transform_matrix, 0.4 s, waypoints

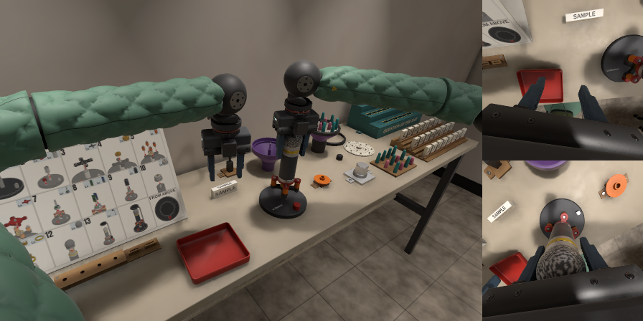R 706 -89 185, 1 0 -100, -8 -100 0, 59. L 670 111 173, 0 0 -100, -8 -100 0, 59. Camera 104 273 587, 80 -28 -54, -31 -95 4
right matrix: 0.997 -0.078 0.010 0.706 -0.078 -0.997 -0.001 -0.089 0.010 0.001 -1.000 0.185; gripper: 0.059
left matrix: 0.997 -0.080 0.002 0.670 -0.080 -0.997 0.000 0.111 0.002 0.000 -1.000 0.173; gripper: 0.059

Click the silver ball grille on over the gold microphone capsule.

right matrix: 0.997 -0.078 0.005 0.707 -0.078 -0.997 -0.004 -0.089 0.005 0.003 -1.000 0.166
left matrix: 0.997 -0.081 0.000 0.670 -0.081 -0.997 -0.001 0.111 0.000 0.001 -1.000 0.172
